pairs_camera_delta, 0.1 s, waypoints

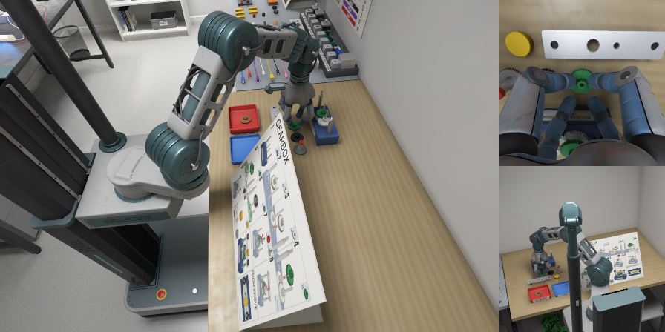R 164 -172 948, 5 60 79, 64 -63 44, 31, tips 0 -25 157, 25 0 157, 0 25 157, -25 0 157. Base. Camera 1553, -5 -60 -80

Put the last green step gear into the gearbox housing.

position x=+1 y=+11 z=+13 rotation rx=+0.3 ry=+0.0 rz=-0.1 grip=+1 thumb thumb_x=+0 thumb_y=+0 thumb_z=+0 index index_x=+0 index_y=+0 index_z=+0 middle middle_x=+0 middle_y=+0 middle_z=+0 ring ring_x=+0 ring_y=+0 ring_z=+0 | base forward=+1 left=+0 turn_left=+0.0
